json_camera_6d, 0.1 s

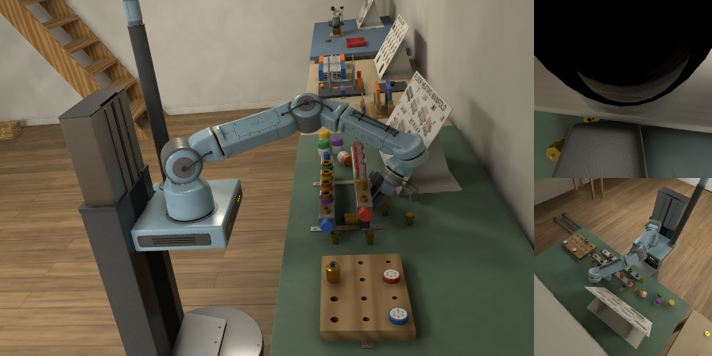R 306 79 1469, -50 80 32, -13 -43 89, 31. Base. Camera 1591, -11 -89 -44
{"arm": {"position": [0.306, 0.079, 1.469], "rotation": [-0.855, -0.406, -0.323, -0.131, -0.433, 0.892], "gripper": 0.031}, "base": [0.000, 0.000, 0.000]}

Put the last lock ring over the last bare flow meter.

{"arm": {"position": [0.308, 0.075, 1.468], "rotation": [-0.855, -0.405, -0.323, -0.132, -0.432, 0.892], "gripper": 0.000}, "base": [0.000, 0.000, 0.000]}
